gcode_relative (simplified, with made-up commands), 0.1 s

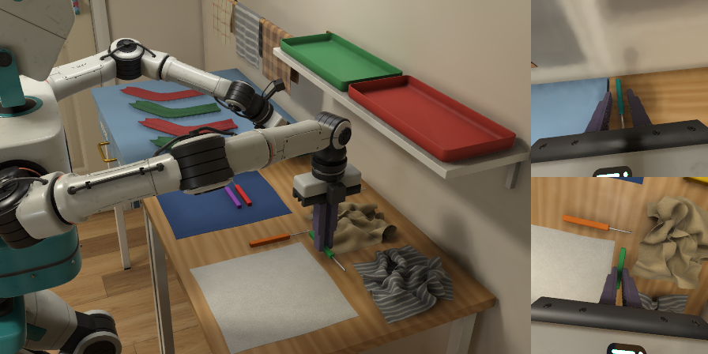R 604 -255 814, 0 1 -100, 100 4 0, 10. L 770 172 813, 73 4 -68, 6 -100 0, 33. Base. Camera 96 -1138 1554, 34 80 -50, 92 -39 0

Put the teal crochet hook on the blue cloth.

T1 G91 G1 X0.0 Y0.0 Z0.0 A0.0 B0.0 C0.0 S7.7
T2 G91 G1 X0.9 Y0.8 Z-3.0 A0.0 B0.0 C0.0 S30.2
